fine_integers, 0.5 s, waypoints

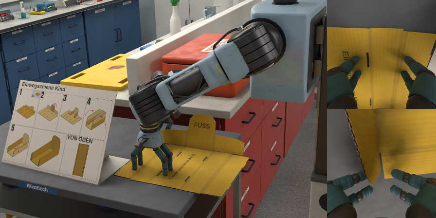R 541 -158 18, 7 7 -99, 9 99 8, 34, tips 19 -25 109, 19 25 110, -19 25 110, -19 -25 109. L 454 50 16, 0 -1 -100, 100 1 0, 94, tips 19 56 131, 19 -54 131, -19 -55 131, -19 54 131. Base. Camera -225 1252 723, 43 -83 -34, -89 -44 -5
54125,-15766,1760,1387,30665,1175,3412,1863,-2517,10942,1857,2515,10995,-1857,2515,10995,-1857,-2507,10936,45401,4989,1561,22014,22329,-60,9376,1882,5551,13073,1857,-5445,13065,-1857,-5521,13093,-1857,5398,13111,0,0,0

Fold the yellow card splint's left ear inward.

51690,-7855,2036,-4454,30747,2919,3438,1862,-2578,10997,1857,2468,10948,-1857,2468,10948,-1857,-2493,10926,45366,5160,627,22048,22346,-6,8972,1821,5416,13102,1857,-5178,13183,-1857,-5455,13119,-1857,5473,13160,1,-3,-1
